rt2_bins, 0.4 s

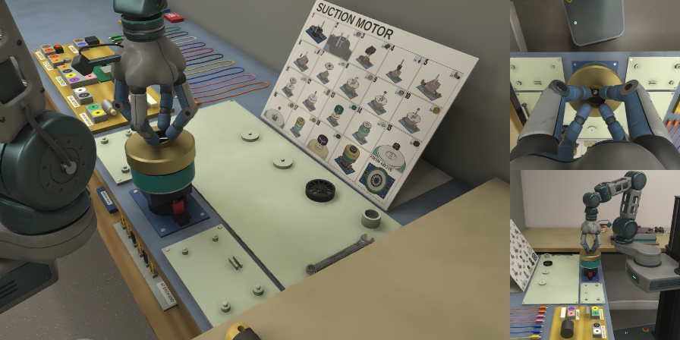R 375 -68 963, 1 0 -100, 84 54 0, 26, tips 0 -22 155, 23 0 156, 0 23 156, -23 0 156. Base. Camera 22 -642 1349, 58 57 -58, 71 -71 1

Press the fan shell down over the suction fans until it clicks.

0 128 128 126 128 128 128 237 128 128 128 128 128 128 128 128 128 128 128 128 128 128 128
